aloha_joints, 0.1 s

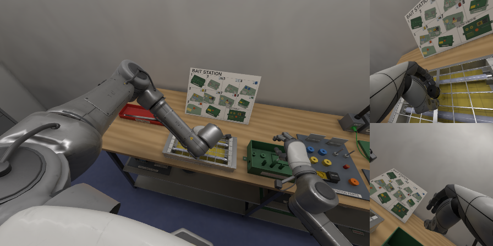R joints 8 43 -41 111 -43 -28 82, 608 -181 213, 67 22 -71, 67 22 71, 25, tips 15 30 134, 26 71 136, 7 71 136, -11 44 71. L joints 72 36 -112 109 37 -82 147, 580 136 81, -1 -1 -100, -79 -62 1, 36, tips 14 -25 134, 26 -76 135, 7 -76 135, -11 -44 71. Torso joints 865. Base. Head 24 49. Camera 127 31 761, 60 26 -75, 40 -92 0
[1.260, 0.631, -1.962, 1.897, 0.641, -1.439, 2.563, 0.34, 0.014, -0.025, 0.134, 0.026, -0.076, 0.135, 0.007, -0.076, 0.135, -0.011, -0.044, 0.071, 0.138, 0.742, -0.708, 1.929, -0.748, -0.488, 1.437, 0.24, 0.015, 0.030, 0.134, 0.026, 0.071, 0.136, 0.007, 0.071, 0.136, -0.011, 0.044, 0.071, 0.865, 0.000, 0.000, 0.000, 0.412, 0.851]

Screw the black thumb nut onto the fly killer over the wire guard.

[1.261, 0.631, -1.962, 1.897, 0.641, -1.439, 2.562, 0.26, 0.015, -0.028, 0.134, 0.026, -0.072, 0.135, 0.007, -0.071, 0.135, -0.011, -0.044, 0.071, 0.139, 0.742, -0.708, 1.929, -0.748, -0.488, 1.437, 0.24, 0.015, 0.030, 0.133, 0.026, 0.071, 0.135, 0.007, 0.072, 0.136, -0.011, 0.044, 0.071, 0.865, 0.000, 0.000, 0.000, 0.411, 0.851]
